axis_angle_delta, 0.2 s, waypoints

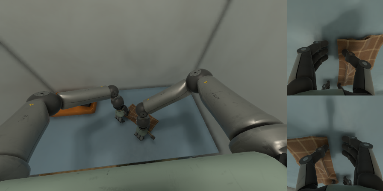R 370 -29 822, 2 0 -100, -68 73 -2, 35, tips 0 -27 145, 23 26 147, 0 26 147, -23 26 147. L 511 111 824, 2 -3 -100, 67 -74 4, 36, tips 0 28 145, 23 -26 146, 0 -26 147, -23 -26 146. Base. Head -6 53. Camera 130 -7 1591, 60 -6 -80, -10 -100 0

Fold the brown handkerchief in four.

right position: -0.6 0.7 1.0; gripper: 3.6; thumb: 0.0 0.0 0.0; index: 0.0 -0.1 0.0; middle: 0.0 0.0 0.0; ring: 0.0 -0.1 0.0
left position: -0.6 0.8 1.0; rotation: 0.06 0.84 0.55 0.1; gripper: 3.6; thumb: 0.0 0.0 0.0; index: 0.0 0.0 0.0; middle: 0.0 0.0 0.0; ring: 0.0 0.0 0.0
base: 0.0 0.0 0.0
